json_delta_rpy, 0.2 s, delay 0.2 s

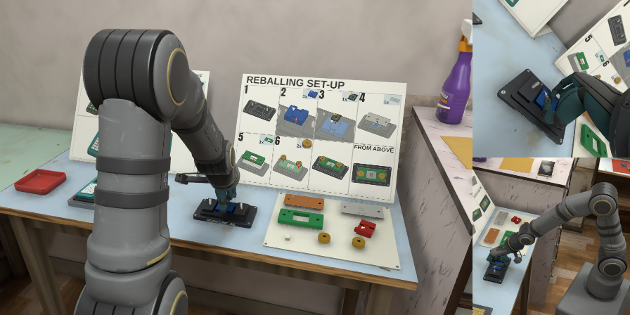R 464 143 16, 0 0 -100, 96 28 0, 6, tips 14 26 91, 15 51 91, 6 38 53. Base. Camera -111 -244 504, 75 47 -46, 53 -85 -1

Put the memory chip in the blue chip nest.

{"arm": {"grip": 0.09, "thumb": {"thumb_x": 0.0, "thumb_y": -3.2, "thumb_z": 0.5}, "index": {"index_x": -0.1, "index_y": 2.9, "index_z": 0.1}}}
